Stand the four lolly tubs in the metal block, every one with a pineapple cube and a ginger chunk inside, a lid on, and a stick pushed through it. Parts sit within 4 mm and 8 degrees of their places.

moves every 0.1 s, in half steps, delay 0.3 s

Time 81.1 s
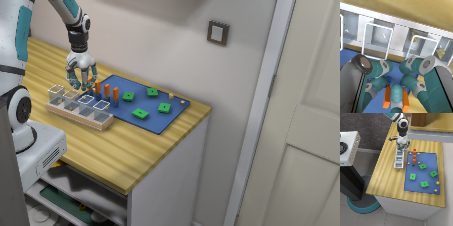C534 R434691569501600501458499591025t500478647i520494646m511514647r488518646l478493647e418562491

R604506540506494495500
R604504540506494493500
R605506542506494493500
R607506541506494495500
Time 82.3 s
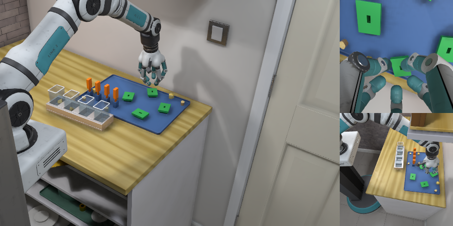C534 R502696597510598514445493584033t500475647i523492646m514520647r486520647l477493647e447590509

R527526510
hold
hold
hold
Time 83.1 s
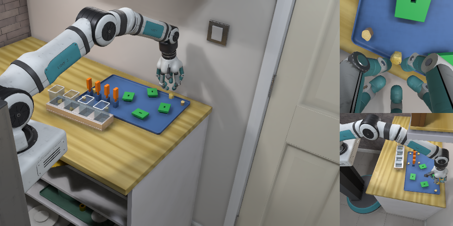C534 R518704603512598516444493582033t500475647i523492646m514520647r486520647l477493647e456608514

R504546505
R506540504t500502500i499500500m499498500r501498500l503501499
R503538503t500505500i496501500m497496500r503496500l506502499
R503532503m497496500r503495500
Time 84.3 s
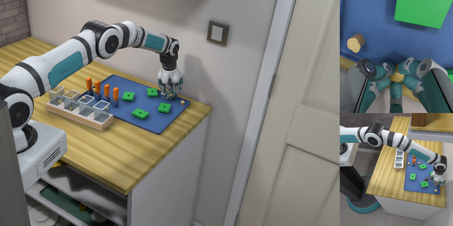C534 R520717606512598517443493582017t500485647i516495647m510514647r490513648l485495647e458619516

R496498495i495502497l508503496
R485478487m495493497r507493495l507503497
R470454478
R453430469
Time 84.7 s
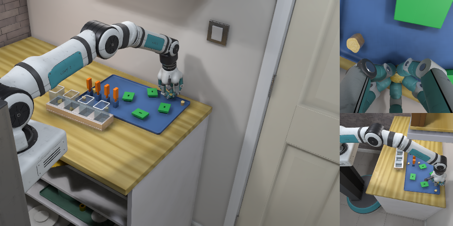C534 R520717606512598517443493582015t500485646i514495645m509513646r490512647l485495646e458619516

R439424462t500502499i496501499m497496498r503496498l504502498
R426430455498500501500
R419444449496500502500t500500502i502500503m500500502r500501502l499500502
R415462444494500505500t500502501i499501502m499498501r501499501l501501502
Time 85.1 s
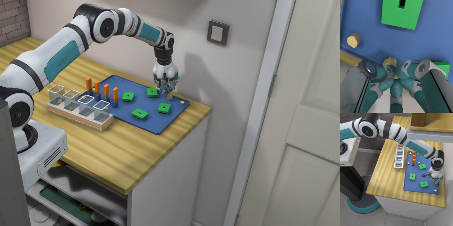C534 R513707601512598518443492582006t500488645i512496644m507509645r494509645l490496645e455606514

R410476444492500506500t500503501m498497501r502498501
R408486443492500506500t500505500i495502500m496495500r503496500l504502500
R413488445492500506500t500506500i495502500m495494502r504495501l505502500
R447492465t500507499i494502500m495494501r505493501l507502501
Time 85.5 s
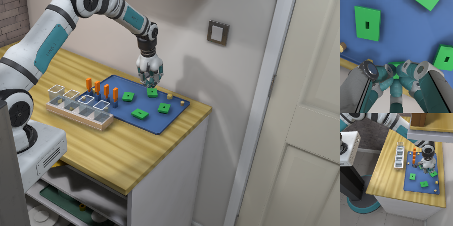C534 R495697590511598515443494582008t500488647i512496647m507509647r493509647l489496647e445584506

Ri491503501l508503501
Rt500508496i491503495m492489494r508489495l509503494
R502498499500500500500i490503493r508489494l510503492
R516496506l509503493
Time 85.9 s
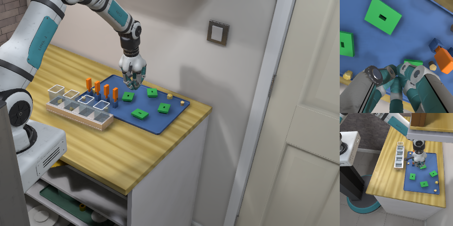C534 R480695582508599511443495582005t500490649i511497649m506508652r493509652l490497650e437574500

R534496517500500500500i491503494
R562504533t500503497i495502495m495494496r505493496l505502496
R578508545499500503500t500493499i505499498m502503498r498502498l495499498
R588512548t500486499i513496498m510513498r490512498l487496498
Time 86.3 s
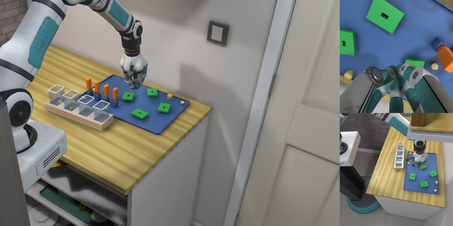C534 R483695583508599511443496582003t500491648i510497649m506508652r494508652l490497649e438575501

R588514548498502501500t500486499i513496499m510513496r490513496l486496498
R580514545498502501500m508510496r492510496
R571514540m504505498l494498500
R562516535500500500500m501502499r499502499l498499500
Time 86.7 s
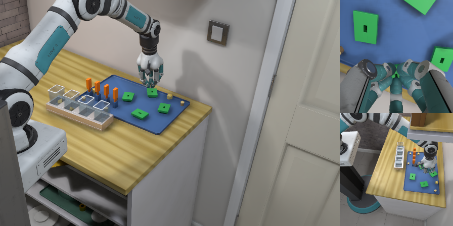C534 R499697593507599510443496582016t500482647i516495647m510512649r491512650l484495647e446587507

R553524529m500501500
R538522520i499500499l501500500
R518510510
Ri499500500
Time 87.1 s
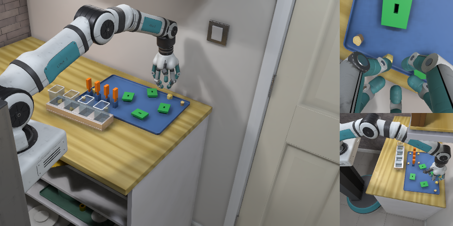C534 R514701601506600508444497583033t500475646i524492647m515519646r485519646l476493646e455607514

hold
hold
hold
R502518499
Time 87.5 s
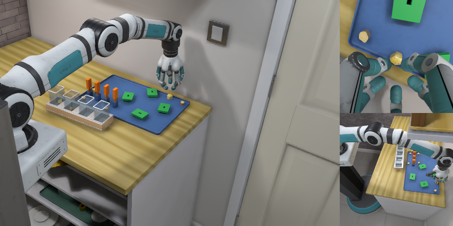C534 R517704603506599508444497583033t500475646i523493646m515520646r485519646l477493646e457618516

R503536501
R503544503
R503540503
R503538501
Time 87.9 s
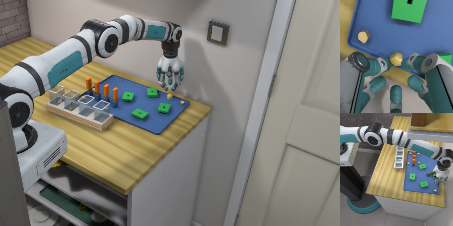C534 R518706603506599508444497583033t500475646i523493647m515520646r485519646l477493646e457619516

R502532499
R500516491
R498504481
R496496471
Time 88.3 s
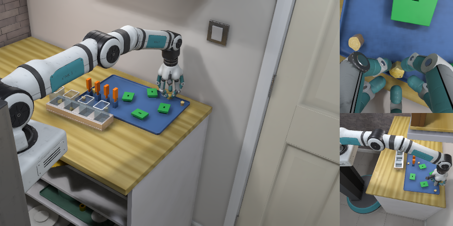C534 R519715604506599508444497583033t500475646i523493647m515520646r485519646l477493646e458628517

R494498468
hold
R497500495t500501500i498501500m499499500r501499500l501500500
R500504504t500505500i495502500m497497500r503497500l505501500
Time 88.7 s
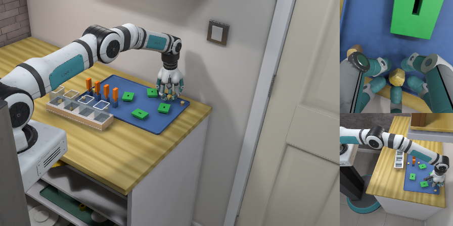C534 R518717601506599508444496583033t500475646i523493647m515520646r485520646l477493646e459623516

R500506504
Rt500505500i495502500m497496500r503496500l505501500
Rt500505500i494502500m497496500r503496500l505502500
R499498498t500505500i495501500m497496500r503496500l505502500
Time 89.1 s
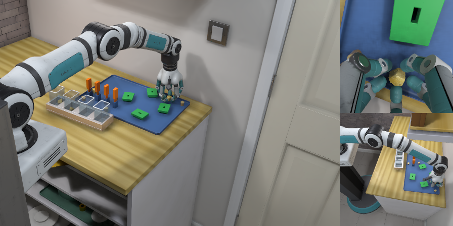C534 R518718600506599508444496583029t500478647i521494647m514518647r487518646l479493647e459620516

Rt500505500i494502500m497496500r503496500l505502500
Rt500505500i499500499m497496500r500500499l505502500
Rt500501499i497501498m499499499r501499499l502500499
Rt500503498i493503496m496495497r504494497l506502497
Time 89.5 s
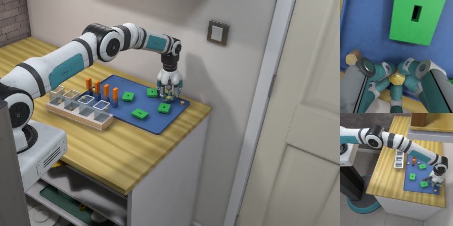C534 R518718600506599508444496583018t500484647i516495647m510514647r489515647l484495647e459622516

Rt500505497i489504495m495493495r506491496l508502495
Rt500505497i490503495r506492496
Rt500505497
R497494497r506494496
R487476491
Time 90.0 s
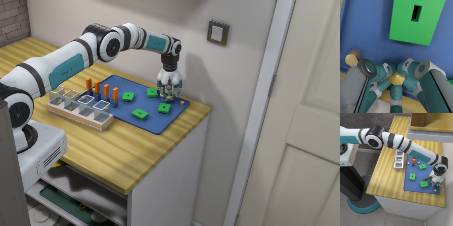C534 R518718600506599508444496583016t500485647i514495647m509513647r490514647l486496647e459622516

R472454482
R454434473
R440428466
R431432459
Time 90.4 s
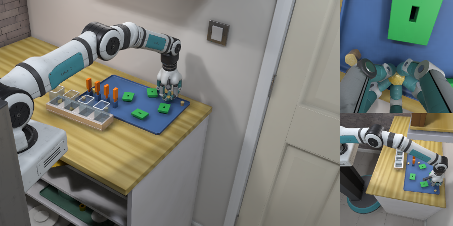C534 R517717600506599508444496583015t500485646i514495647m509513647r490513647l486496647e458619516

R422444455498500501500
R416458451496500502500
R410472449495500503500
R410482447495500504500
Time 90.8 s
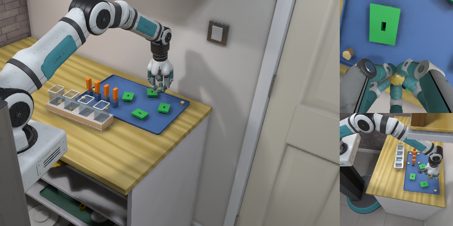C534 R505703593507599509444496583015t500485646i514495647m509513647r490513647l486496647e451596510

R410488447495500504500
R410488447495500504500
R408488448
R410490447497500503500i492504496l508501496
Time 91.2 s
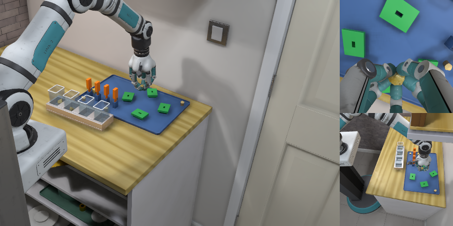C534 R487697583505600507444498583015t500485646i514495647m509513647r490513647l486496647e441579503

R410490447495500504500
R410490447495500503500
R410490447495500503500
R412492448495500504500
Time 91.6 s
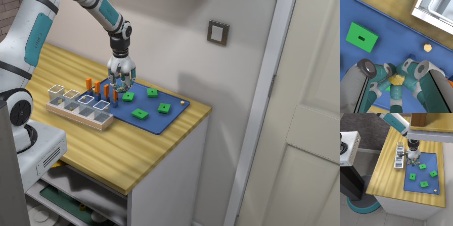C534 R467695572504600505444498583015t500485646i514495647m509513647r490513647l486496647e432568496

R418498452495500504500
R433508460
R451516470
R474512481
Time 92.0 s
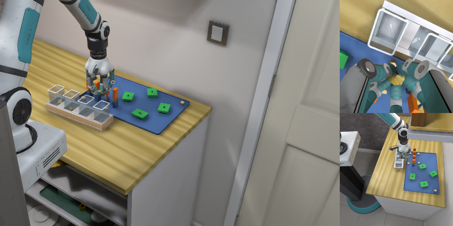C534 R447693561502600501444500583015t500485646i514495647m509513647r490513647l486496647e423561489

hold
hold
R501498497
Rt500503499i493502497m497495497r505496497l506501497
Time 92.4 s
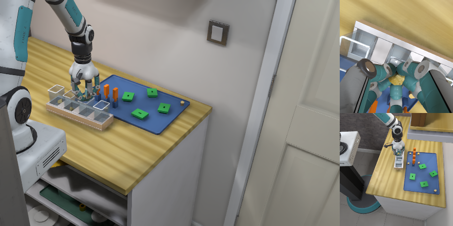C534 R436695555501600500444501583015t500485646i514495647m509513647r490513647l486496647e419559486

R502500499501500502500t500501500i498501499m499498499r502498499l502500499
R505500502t500499500i501500500m500501500r500501500l499500500
Rm500501500r499501500
Rm500501500l499500500
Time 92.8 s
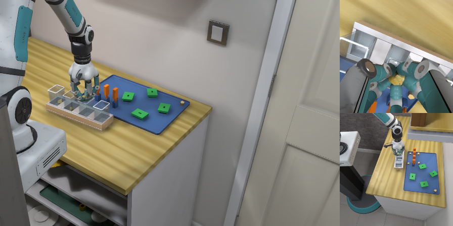C534 R436695554501600500444501583016t500485646i514495647m509513647r490513647l486495647e419559486

R501496497t500499500i501500500m501501500r499501500
R502492499t500497500i503499500m502502500r498503500l497499500
R507484506500504500500t500494500i507498499m503504500r497505500l494498500
R515478513500510500500t500499500i502500499m500500499r500500499l498499500
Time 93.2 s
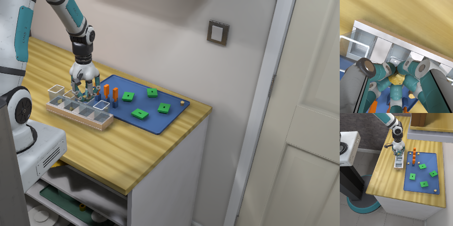C534 R437696555500600500444500583019t500484647i516495648m510514647r489515647l485495647e419559486

R531482530500518500500t500497500i503499500m501502500r499502500l497499500
R545492545500528500500t500495500i504499500m503504500r498503500l495498500
R551500554501534502500t500495500m503504500r498503500
R550506552501534502500
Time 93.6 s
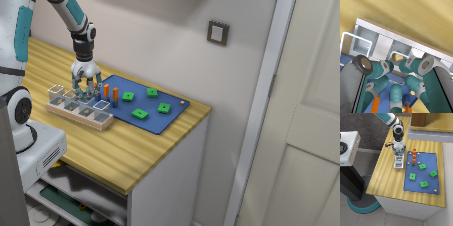C534 R438693557500600500447500585026t500480647i520494647m512517647r487518647l481494647e419559486

R543516542500530500500
R533526533501522497500
R523542522502512499500
R515552513
